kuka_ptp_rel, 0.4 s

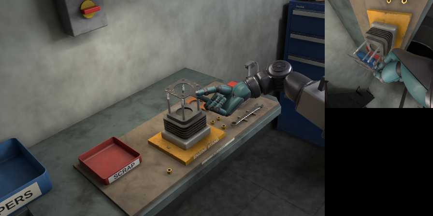R joints 1 100 75 70 -72 105, 695 200 199, 34 87 36, 16 33 -93, 0, tips 16 42 122, 17 52 120, 7 33 71, -8 29 64, -17 31 56. Torso joints 494. Base. Camera 30 644 658, 77 -37 -52, -49 -86 -11

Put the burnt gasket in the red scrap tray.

PTP_REL {A1 0.00, A2 0.22, A3 0.4, A4 -0.07, A5 -0.08, A6 0.22}
